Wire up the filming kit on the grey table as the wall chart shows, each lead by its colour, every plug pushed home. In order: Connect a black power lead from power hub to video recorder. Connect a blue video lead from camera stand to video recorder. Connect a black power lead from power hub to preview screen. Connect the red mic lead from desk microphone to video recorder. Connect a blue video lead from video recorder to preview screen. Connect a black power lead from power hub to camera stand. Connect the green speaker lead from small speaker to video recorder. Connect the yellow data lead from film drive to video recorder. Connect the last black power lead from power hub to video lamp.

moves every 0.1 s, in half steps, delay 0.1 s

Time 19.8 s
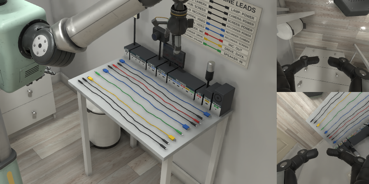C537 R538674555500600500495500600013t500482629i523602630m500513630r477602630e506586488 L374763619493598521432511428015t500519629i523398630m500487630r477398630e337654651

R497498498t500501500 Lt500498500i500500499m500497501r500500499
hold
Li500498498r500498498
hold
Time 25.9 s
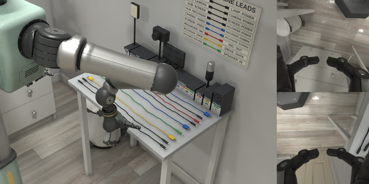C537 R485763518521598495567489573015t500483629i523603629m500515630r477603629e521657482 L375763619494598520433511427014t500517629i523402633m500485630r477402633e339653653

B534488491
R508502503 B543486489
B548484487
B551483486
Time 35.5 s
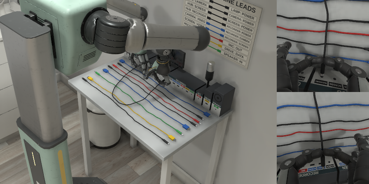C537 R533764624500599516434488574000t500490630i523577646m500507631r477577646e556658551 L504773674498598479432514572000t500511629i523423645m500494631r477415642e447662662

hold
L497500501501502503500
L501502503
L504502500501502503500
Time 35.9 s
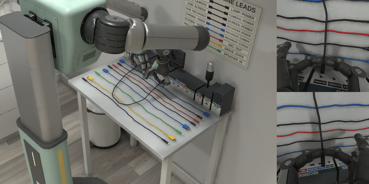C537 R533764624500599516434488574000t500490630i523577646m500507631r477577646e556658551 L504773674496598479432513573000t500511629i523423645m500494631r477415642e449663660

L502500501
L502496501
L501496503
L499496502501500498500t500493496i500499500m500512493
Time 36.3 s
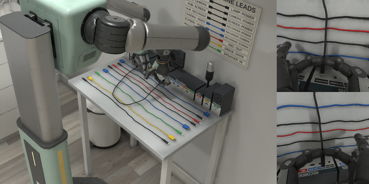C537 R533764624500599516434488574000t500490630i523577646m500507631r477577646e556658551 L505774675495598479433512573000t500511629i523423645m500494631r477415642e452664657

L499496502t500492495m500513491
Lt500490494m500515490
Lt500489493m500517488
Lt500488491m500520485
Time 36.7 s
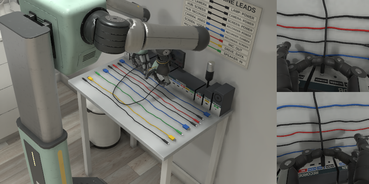C537 R533764624500599516434488574000t500490630i523577646m500507631r477577646e556658551 L505774675496598479433512573000t500511629i523422645m500494632r477415642e452664657

L499498502506502494500t500487491
L501496503510504487500
L501494503511504485500
L502494504512504486500
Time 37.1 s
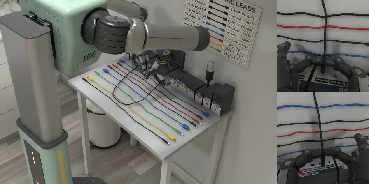C537 R533764624500599516434488574000t500490630i523577646m500507631r477577646e556658551 L505774675502599485435513575000t500511630i523422645m500494632r477414642e444662664

R498498499 L508492507508502491500
L513490510
L516490512
L518490513
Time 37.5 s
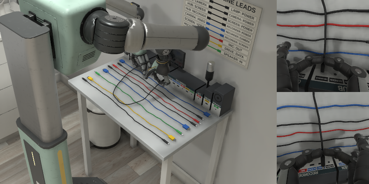C537 R532764624500599516434488574000t500490630i523577646m500507631r477577646e556658551 L506774676504599487437513576000t500511630i523422645m500494632r477414642e442662666

L521490516
L521490519
L519492515m500521484
L517492514
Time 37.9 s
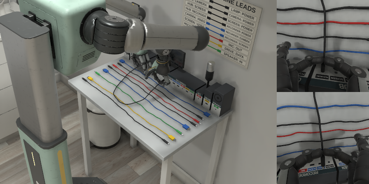C537 R532764624500599516434488574000t500490630i523577646m500507631r477577646e556658551 L507774676504599487436513576000t500511630i523422645m500494632r477414642e444662664

L508494509
L501494503
L497496498
L496496495
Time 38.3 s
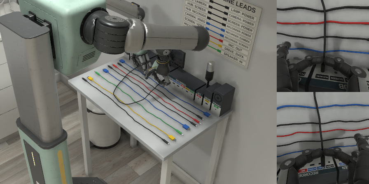C537 R533764625500599516434488574000t500490630i523577646m500507631r477577646e556658551 L507774676505599488437513576000t500511630i523422645m500494632r477414642e442662666

L496496495
L496496495t500488492i500501500m500519486
Lt500491494m500514491
Lt500492495m500512492
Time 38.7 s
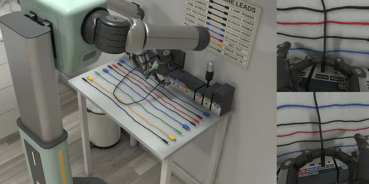C537 R533764624500599516434488574000t500490630i523577646m500507631r477577646e556658551 L507774676506599488436513576000t500511630i523423645m500494632r477414642e441662666

Lm500513492r500496498
Lt500495496i500493497m500508494r500496497
Lt500501498i500483491m500499497r500491493
Lt500505499i500480489m500492498r500486489
Lt500506499i500483489m500491499r500487490
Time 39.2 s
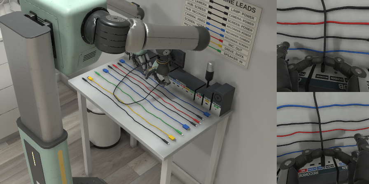C537 R533764624500599516434488574000t500490630i523577646m500507631r477577646e556658551 L506774676505599488437513576001t500512629i523413641m500493631r477409638e441662666

Li500488491
Lt500503500i500493494m500496501
Lr500499499
L497496498
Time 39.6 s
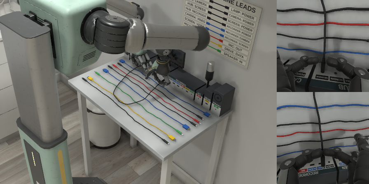C537 R533764624500599516434488574000t500490630i523577646m500507631r477577646e556658551 L506774676506599488437513576014t500517629i523399630m500485631r477398629e441662666

L494480494
R499500502499498502500 L487464490
R501506514492496507500 L471454479r500498498e461466531
R503514527483494513500 L453454469500498500500e449462537
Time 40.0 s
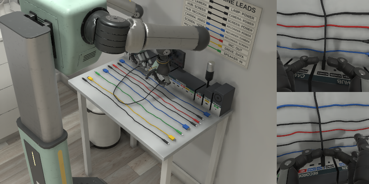C537 R533765626497599514433488573000t500490630i523577646m500507631r477577646e554659553 L503767674506599488437513576015t500517629i523399630m500485631r477399631e436657671

R504518533479494516500t500507495i500501499m500489493r500501499e453502577 L443464467502486501500e442476533
R507522532478494518500m500490494e440504585 L441476466502474504500
R511522529478496518500 L441480466504470505500
R512522523487498511500 L431482460505462507500
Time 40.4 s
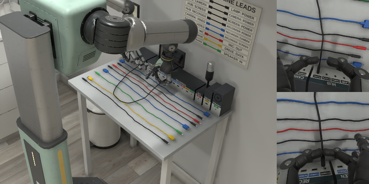C537 R534770633483599497432491572000t500490630i523577645m500507631r477577645e542661571 L491762667506600492425510565015t500517629i523399630m500485631r477399631e422653678

R514520520495498504500 L414484453507452508500
R511514509 L405488448508446509500
L404492447508444509500e448504510
R500500496 L403498449507444508500
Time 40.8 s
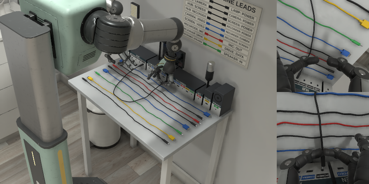C537 R536773636481598494431491572000t500490630i523577645m500507631r477577645e534664577 L471759657501600499405502532015t500517629i523399630m500485631r477399631e408654681

L403500449507444508500
L400504449508444509500
L403506451508446509500e475508499
L403508451507446511500e487496502
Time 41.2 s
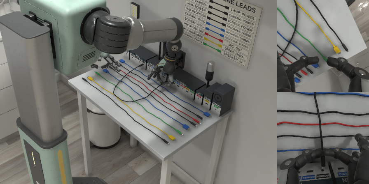C537 R536773636481598495431491572000t500490630i523578645m500507631r477577645e534664577 L449760647495600504401495490015t500517629i523399630m500485631r477399631e399657682

L403508451508444509500e487502499
L405512452508444509500e480514498
L408516456508446509500
L424520463507456508500
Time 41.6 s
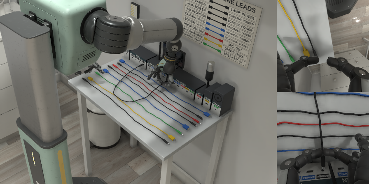C537 R536773636481598495431491572000t500490630i523578645m500507631r477577645e534664577 L428763638486599506414491450015t500517629i523399630m500485631r477399631e394659681

L446520474504468505500
L470514485502480504500
hold
hold
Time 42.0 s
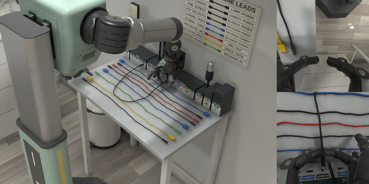C537 R536773636482598495431491572000t500490630i523578645m500507631r477577645e534664577 L420767634482598505423490437015t500517629i523399630m500485631r477399631e392662680

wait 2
L499498497
hold
R501496494 L502498497
hold
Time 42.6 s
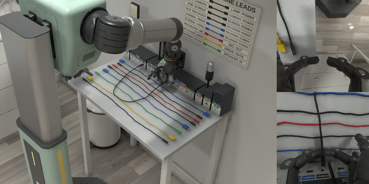C537 R536773636482598495431491572000t500490630i523578645m500507631r477578645e534664577 L420766634482598505423489437015t500517629i523399630m500485631r477399631e392662680

hold
hold
R501500498502502501500
R504502500
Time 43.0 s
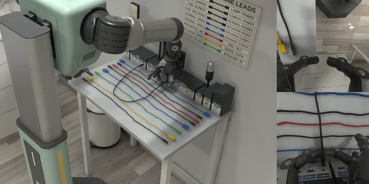C537 R537773636481598495431491572000t500490630i523578645m500507631r477578645e535664577 L420766634482598505423489437015t500517629i523399630m500485631r477399631e392662680

R507502500500502500500
R504502500
R503502499
R503500499
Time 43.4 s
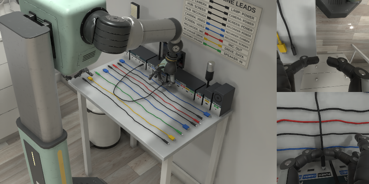C537 R538774636481598495432491573000t500490630i523578645m500507631r477578645e532665578 L420766634482598505423489437015t500517629i523399630m500485631r477399631e392662680

R504498500
R502496501
R503496499m500489493
Rt500508495m500487492
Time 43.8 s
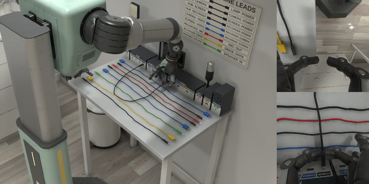C537 R538774637481598495432491573000t500490629i523578645m500507631r477578645e531665579 L420766634482598505423490437015t500517629i523399630m500485631r477399631e392662680

Rt500510494m500485490
Rt500511493m500483489
R503496499502500497500t500513491m500481486
R504496498508500491500m500480485
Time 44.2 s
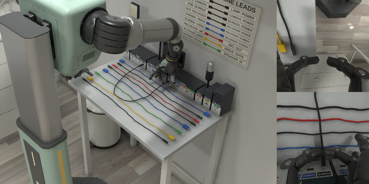C537 R539774637482598495432491573000t500490630i523578645m500507632r477578645e531665579 L420766634482598505423489437015t500517629i523399630m500485631r477399631e392662680

R506494501515500486500t500513491
R509492505513500489500
R513490510
R516490512
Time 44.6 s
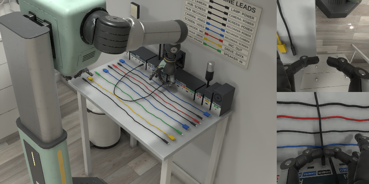C537 R539774637488599502431491572000t500491630i523578645m500507632r477578645e538664573 L420766634482598505423490437015t500517629i523399630m500485631r477399631e392662680

R519492515
R521492516
R523492516
R521492512
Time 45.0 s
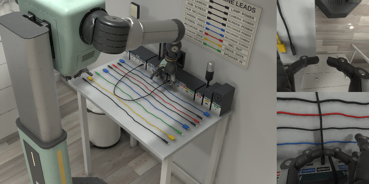C537 R540774639488599501431491572000t500490630i523578645m500507632r477578645e536664575 L420766634482598505423490437015t500517629i523399630m500485631r477399631e392662680

R519492511
R511494504
R504496498
R497496494
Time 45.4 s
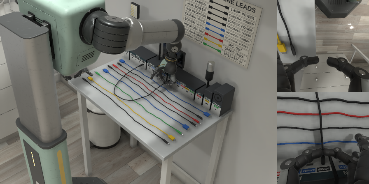C537 R540774639489599502431491572000t500490630i523578645m500507632r477578645e537664574 L420766634482598505423489437015t500517629i523399630m500485631r477399631e392662680

R493498492501500498500
Rt500512491m500481486
R495496493t500509494i500499501m500486491r500499501
Rm500485490
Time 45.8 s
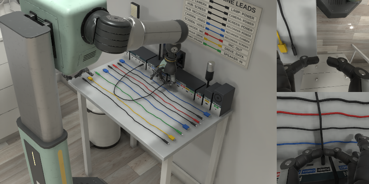C537 R540774638489599502431491572000t500490630i523578645m500507632r477578645e539664573 L420766634482598505423489437015t500517629i523399630m500485631r477399631e392662680

Rt500511493m500483489
Rt500511492i500501500m500483488r500501500
Rt500507494i500507496m500488491r500507496
Rt500499497i500517490m500499496r500517490
Rt500494499i500517490m500507498r500517490
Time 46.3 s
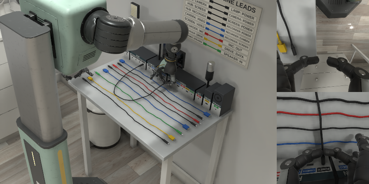C537 R540774638489599502431491572000t500490630i523583643m500507631r477583643e539664573 L420766634482598505423489437015t500517629i523399630m500485631r477399631e392662680

Rt500493499i500514491m500508499r500514491
Rt500493500i500511492m500508501r500511492
Rt500496500i500509493m500504501r500509493
hold
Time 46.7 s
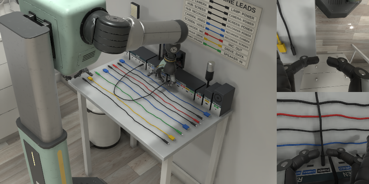C537 R539774638489599502431491572013t500484629i523598633m500515630r477598633e539664573 L420766634482598505423489437015t500517629i523399630m500485631r477399631e392662680

R499496497
R495480493
R492464486
R483456469
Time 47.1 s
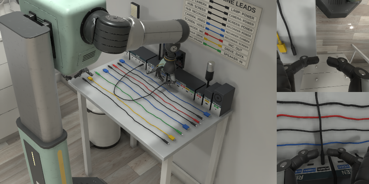C537 R539770637489599502431491572015t500483628i523603629m500515630r477603629e542661571 L420766634482598505423489437015t500517629i523399630m500485631r477399631e392662680

R474456448500502500500t500501500
R471460419497516498500
R471466398495532497500e555486421
R471476386494542494500e547494418
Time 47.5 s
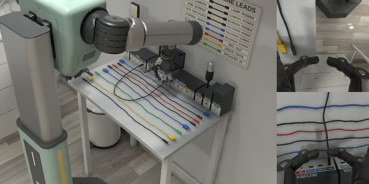C537 R533762621492600502441493580014t500483628i523603629m500515630r477603629e554657555 L420766634482598505423489437015t500517629i523399630m500485631r477399631e392663680

R472484385492548493500e536504421
R472490385492550493500e528506426
R475492382492552493500e522508430
R479496384492550493500e517506434
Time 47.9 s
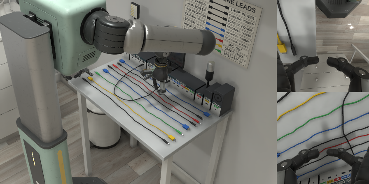C537 R527759596498600499474500597014t500484628i523603629m500515630r477603629e561658538 L420766634482598505423489437015t500517629i523399630m500485631r477399631e392663680

R479500384491550492500e516490447
R478502381491552492500e513490450
R480502382492552493500e508500442
R481506381492550493500e506504437
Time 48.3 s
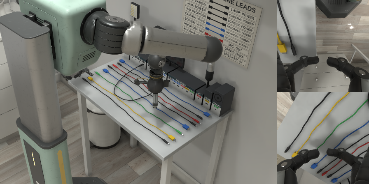C537 R523760570502600494513506599014t500484628i523603629m500515630r477603629e564657524 L420766634482598505423489437015t500517629i523399630m500485631r477399631e392662680

R482508383491550492500
R483508384491550492500
R484510387492550493500
R484514392492548493500
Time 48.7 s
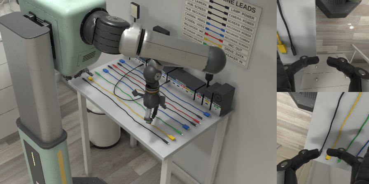C537 R519762545504599487549510586014t500484628i523603629m500515630r477603629e563659509 L420766634482598505423489437015t500517629i523399630m500485631r477399631e392663680

R485516401492544493500
R488518424494534494500
R492516449498522496500
R496510475498512499500
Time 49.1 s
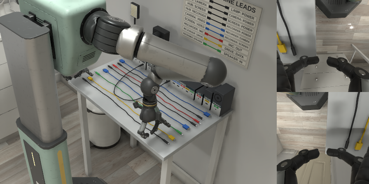C537 R517766528503598482571510570014t500484628i523603629m500515630r477603629e561661496 L420766634482598505423489437015t500517629i523399630m500485631r477399631e392662680

R498502492
hold
hold
hold
hold
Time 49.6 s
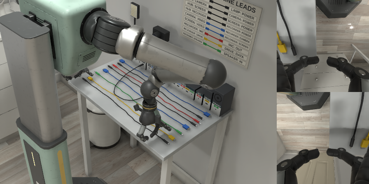C537 R516766527503598482572511569014t500484628i523603629m500515630r477603629e561661495 L420766634482598505423489437015t500517629i523399630m500485631r477399631e392662680

R499500502
R498500503 L498500499
hold
R498500499
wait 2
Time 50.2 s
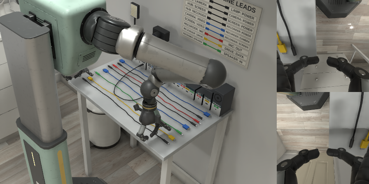C537 R516767527503598482572511569014t500484628i523603629m500515630r477603629e561661496 L420766634482598505423489437015t500517629i523399630m500485631r477399631e392663680

R488506505501502505500 L509502484495498497500
R478514510505506512500 L519510472487494495500
R477530512508508518500e496498475 L524528466481492494500
R482542511510508522500 L523542467476492493500
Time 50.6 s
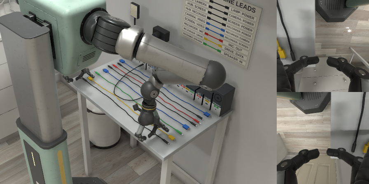C537 R513770529494599485573515566014t500484628i523603629m500515630r477603629e560661494 L424770629485599496425486435015t500517629i523399630m500485631r477399631e391665680

R493542508507504516500 L516544479484494496500
R498536503505502507500 L508540491493498496500
R498520503 L502524497
Le504498500
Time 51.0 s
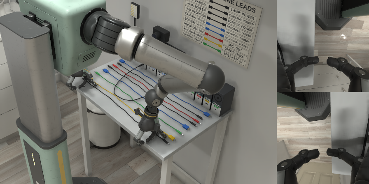C537 R512778531487598488573518566014t500484628i523603629m500515630r477603629e559663491 L427778626487598488426483435015t500517629i523399630m500485631r477399631e389669678

L498500499r500498498
hold
Li500498498
hold
R494498494 L491500495r500497497
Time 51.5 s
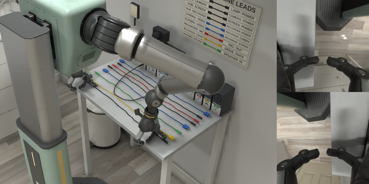C537 R512778531487598489573518566014t500484628i523603629m500515630r477603629e559663491 L427778626488599489426483434015t500517629i523399630m500485631r477399631e390668678

R484498484500496500500 L476500489499504502500i500497497
R475498472500492500500 L461500484499508502500
R471498462500488500500r500501499 L450500483500512500500i500497497r500496496
R471498462501486498500r500499500 L448500486500514500500i500495495
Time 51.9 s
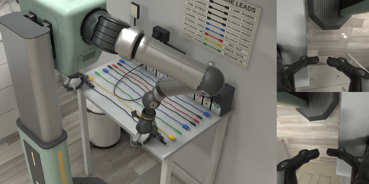C537 R508778525487598488570518569014t500484628i523603629m500515630r477603629e558664488 L420778623487599489423483439015t500517629i523398630m500485631r477398630e385668678

R475500467501488498500 L453500489500512500500r500496496
R483500477500492500500r500501499 L469498494500508500500i500498498
R493496489r500499500 L486496497i500501500r500498498
R500488500498500499500r500499501 L499490502502500501500r500499499
